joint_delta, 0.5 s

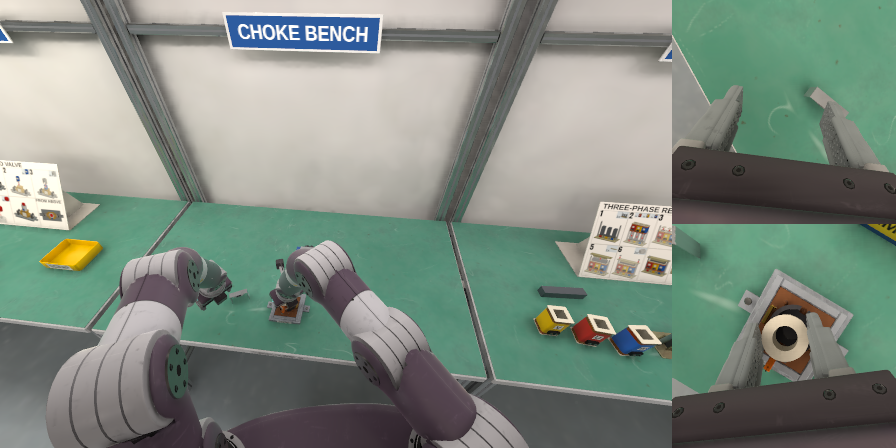R joints -36 76 -8 84 143 -4 43, 527 136 70, 36 21 -91, 49 -87 0, 44. L joints 14 24 66 58 126 -15 81, 516 351 125, 31 30 -90, 70 -71 1, 77. Torso joints 768. Base. Camera 26 -4 889, 72 -5 -69, -7 -100 0

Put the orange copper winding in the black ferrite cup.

R509518485490578497414492 B500500500
